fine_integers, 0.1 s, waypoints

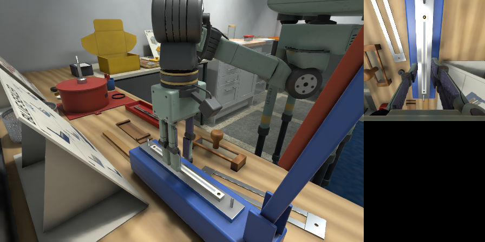R 772 11 916, 0 0 -100, 100 4 0, 31. Base. Camera 979 268 1161, -57 -69 -46, -77 64 0
77170,1088,91630,21715,22698,68,3061,0,0,0

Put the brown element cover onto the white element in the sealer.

77662,-3041,93357,21259,22207,866,3064,-8,45,-1
